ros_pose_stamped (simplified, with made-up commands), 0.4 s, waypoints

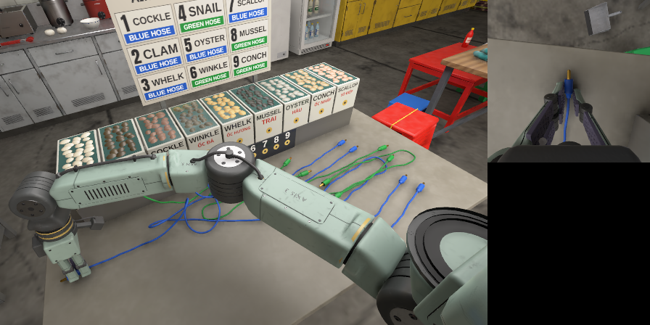R 684 514 21, -1 17 -99, 100 9 0, 14. Base. Camera 213 266 608, 68 -31 -67, -47 -88 -6
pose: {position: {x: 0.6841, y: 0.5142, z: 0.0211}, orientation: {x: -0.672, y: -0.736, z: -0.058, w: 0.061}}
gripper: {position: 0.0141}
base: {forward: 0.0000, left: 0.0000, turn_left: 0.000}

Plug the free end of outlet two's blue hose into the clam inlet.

pose: {position: {x: 0.6851, y: 0.5146, z: 0.0689}, orientation: {x: -0.672, y: -0.735, z: -0.058, w: 0.060}}
gripper: {position: 0.0000}
base: {forward: 0.0002, left: 0.0000, turn_left: 0.000}
